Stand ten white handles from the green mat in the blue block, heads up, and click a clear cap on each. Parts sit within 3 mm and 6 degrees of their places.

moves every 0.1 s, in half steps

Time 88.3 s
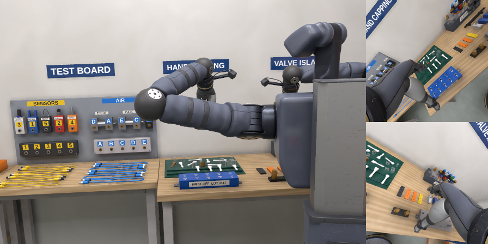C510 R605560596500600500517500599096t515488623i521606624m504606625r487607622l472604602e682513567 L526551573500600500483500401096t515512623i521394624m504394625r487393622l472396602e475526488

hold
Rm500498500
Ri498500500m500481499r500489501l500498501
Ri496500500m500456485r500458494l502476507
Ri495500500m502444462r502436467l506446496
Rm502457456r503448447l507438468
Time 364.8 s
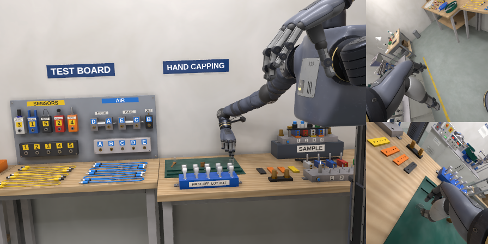C510 R559614661499600499509499400010t515529624i515565626m506543574r490540566l479539559e599535632 L554505408500600500600500504096t515512623i521394624m504394625r487393622l472396602e647481375

hold
hold
R501510498503502500500
R503522497503504500500
R503526497
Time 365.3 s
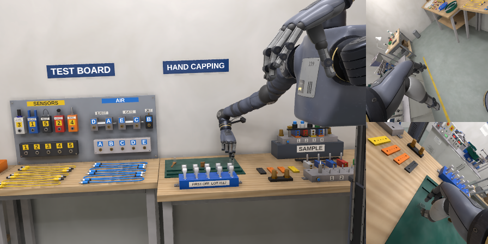C510 R559616660500600500508500400010t515529624i515565626m506543574r490540566l479539559e599536632 L554505408500600500600500504096t515512623i521394624m504394625r487393622l472396602e647481375

R498524499
R500518500
R500510500
R500504500
R500502500
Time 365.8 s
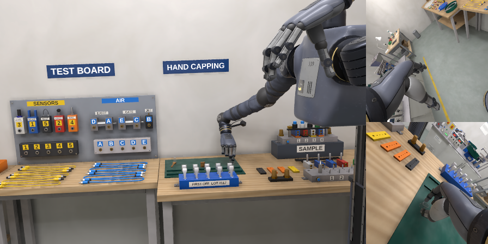C510 R559620660500600500508500400010t515529624i515565626m506543574r490540566l479539559e596538630 L554505408500600500600500504096t515512623i521394624m504394625r487393622l472396602e647481375

hold
hold
Rt500504500i500495500
Rt500505500i500494500
Rt500505500
Rt500505500i501494500
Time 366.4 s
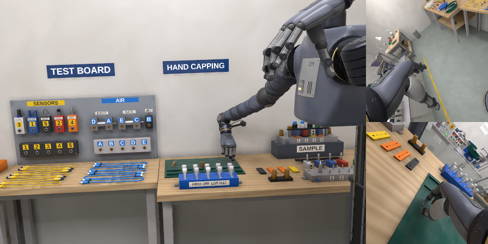C510 R559620660500600500508500400003t515533624i516560626m506543574r490540566l479539559e596538630 L554505408500600500600500504096t515512623i521394624m504394625r487393622l472396602e647481375

Rt500505500i501494500
Rt500501500i500496500
Rt501505498i501495498
Rt501509497i502491496m500500497r500500497l500500497
R500498500
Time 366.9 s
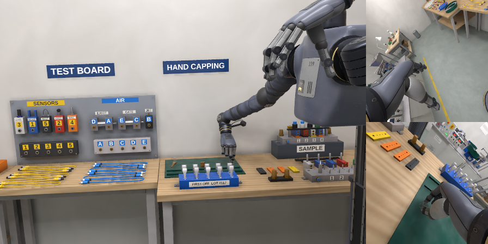C510 R559620660500600500508500400001t515534624i516557626m506543573r490540565l479539559e596538630 L554505408500600500600500504096t515512623i521394624m504394625r487393622l472396602e647481375

R500484500t501510497i501490497m500500497
R498470499i501491497m500500497r500500497l501500498
R493468486503500500500m500500497l501501498
R487472473504500501500
R480476456506500500500m500500497r500500497l500500498
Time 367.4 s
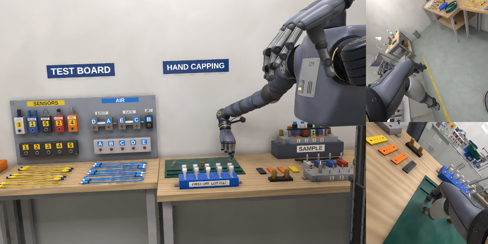C510 R558614658500600502508502400000t515535624i516557626m506544569r491540561l479540555e603534633 L554505408500600500600500504096t515512623i521394624m504394625r487393622l472396602e647481375

R475476447507502501500
R469476434507502501500m500500497r500501497l500500498e532468512
R464474425507502501500
R461476416507502501500m500500497l500501498
R459476412507502501500
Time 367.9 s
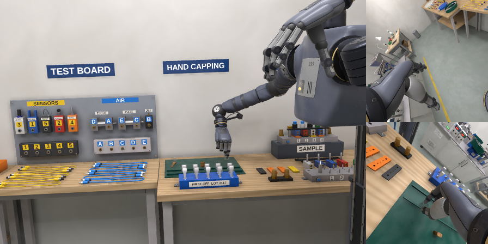C510 R549608640500600510507510401001t515535624i516557626m506544565r491541557l479540552e610527635 L554505408500600500600500504096t515512623i521394624m504394625r487393622l472396602e647481375

R456476407507502501500m500501498r499501499
R455476406507500501500e485486505
R455476406507500501500
R455474406507502501500r500501499l500501499
R456476407507502501500
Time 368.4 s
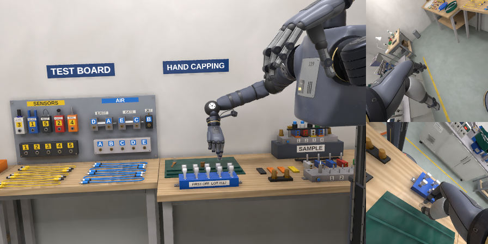C510 R537601615500598518506518402001t515535624i516557626m506545563r490542556l478541551e606524636 L554505408500600500600500504096t515512623i521394624m504394625r487393622l472396602e647481375

R456476410506502502500
R458482417506502502500
R463488423507502501500
R466494432507502501500
R470498440507502501500
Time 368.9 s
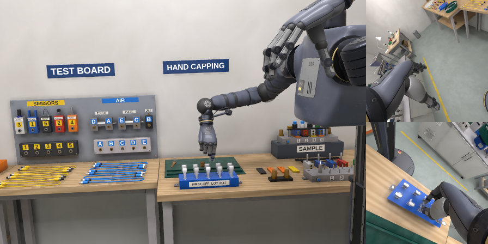C510 R527597594500597525504525403001t515535624i516557626m506545563r490542556l478542551e595534632 L554505408500600500600500504096t515512623i521394624m504394625r487393622l472396602e647481375

R478500452507500501500
R485502466
R493508481502500501500
R498514493
R500512500
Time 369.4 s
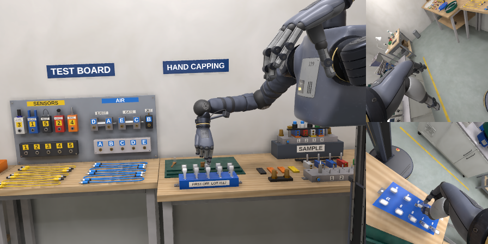C510 R523599586499596528504528404001t515535624i516557626m506545563r490542556l478542551e590541628 L554505407500600500600500504096t515512623i521394624m504394625r487393622l472396602e647481375

R502506501500500500500
hold
R500500500
Rt502510497r500501500
R499500502496504502500
